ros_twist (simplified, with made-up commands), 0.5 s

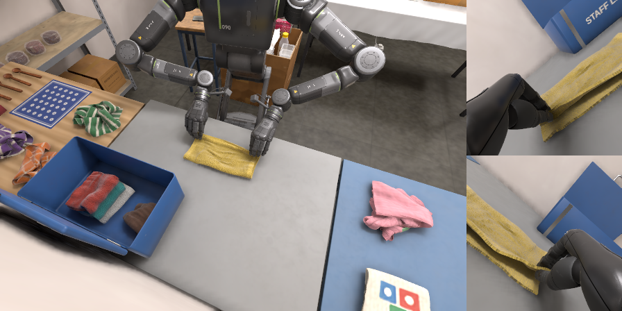R 463 -57 813, 48 2 -88, 88 5 48, 0, tips 14 37 125, 18 52 126, 4 51 126, -12 47 122, -27 49 109. L 487 164 814, 46 -14 -88, -84 26 -48, 0, tips 15 -41 126, 16 -54 126, 3 -50 127, -13 -47 122, -28 -49 109. Base. Camera 964 209 1514, -53 -13 -84, -24 97 0

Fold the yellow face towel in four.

right_twist: {linear: {x: -0.006, y: 0.000, z: -0.008}, angular: {x: 0.01, y: -0.03, z: 0.00}}
right_gripper: {position: 0.000}
right_thumb: {thumb_x: 0.000, thumb_y: 0.000, thumb_z: 0.000}
right_index: {index_x: 0.000, index_y: 0.000, index_z: 0.000}
right_middle: {middle_x: 0.000, middle_y: 0.000, middle_z: 0.000}
right_ring: {ring_x: 0.000, ring_y: 0.000, ring_z: 0.000}
right_little: {little_x: 0.000, little_y: 0.000, little_z: 0.000}
left_twist: {linear: {x: -0.007, y: 0.001, z: -0.008}, angular: {x: -0.01, y: -0.03, z: 0.00}}
left_gripper: {position: 0.000}
left_thumb: {thumb_x: 0.000, thumb_y: 0.000, thumb_z: 0.000}
left_index: {index_x: 0.000, index_y: 0.000, index_z: 0.000}
left_middle: {middle_x: 0.000, middle_y: 0.000, middle_z: 0.000}
left_ring: {ring_x: 0.000, ring_y: 0.000, ring_z: 0.000}
left_little: {little_x: 0.000, little_y: 0.000, little_z: 0.000}
cmd_vel: {linear: {x: 0.000, y: 0.000}, angular: {z: 0.000}}
